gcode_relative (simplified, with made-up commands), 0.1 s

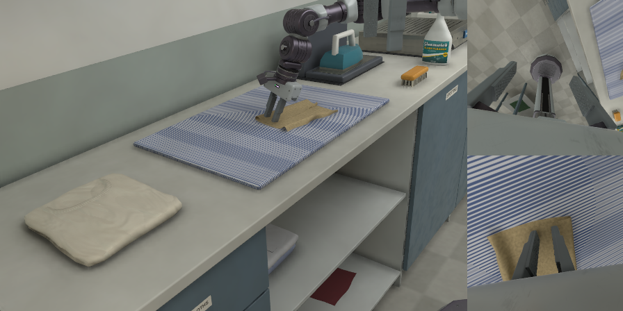R 633 -396 902, 36 -5 -93, 57 -78 26, 24. L 504 150 1250, 0 0 -100, 0 -100 0, 104. Camera 791 920 1423, -2 -90 -43, -99 7 -8

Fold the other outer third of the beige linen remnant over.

T1 G91 G1 X0.1 Y-0.7 Z2.3
T2 G91 G1 X0.0 Y-0.4 Z0.1
